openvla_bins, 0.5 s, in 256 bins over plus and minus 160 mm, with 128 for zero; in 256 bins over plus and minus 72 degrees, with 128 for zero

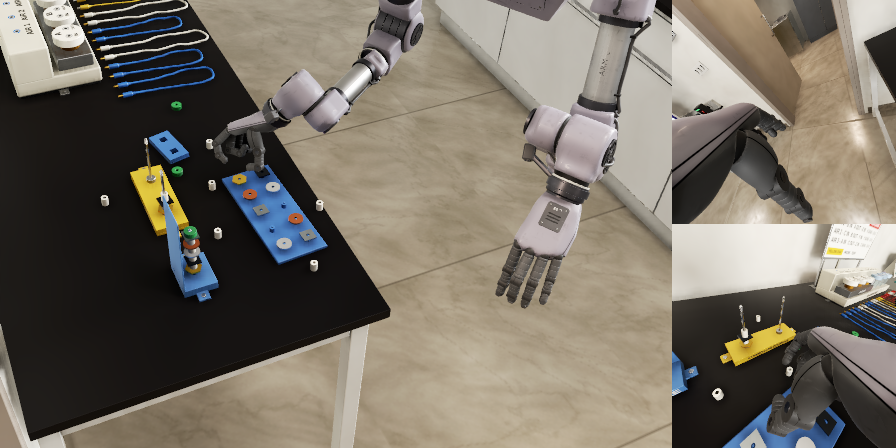R -211 -121 1793, -21 92 34, -87 -33 36, 27, tips 15 18 109, 24 76 110, 5 44 74, -11 40 66, -27 38 59. L 296 73 1332, -5 71 70, 55 -57 62, 96, tips 15 12 123, 26 -105 124, 5 -106 125, -16 -106 122, -40 -102 103. Base. Camera 1285, 5 -71 -70

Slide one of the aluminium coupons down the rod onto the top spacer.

179 144 174 129 126 126 72 128 128 128 128 128 128 128 128 128 128 128 128 128 128 128 128 128 128 128 128 128 255 128 128 128 128 128 128 128 128 128 128 128 128 128 128 128 128 128 128
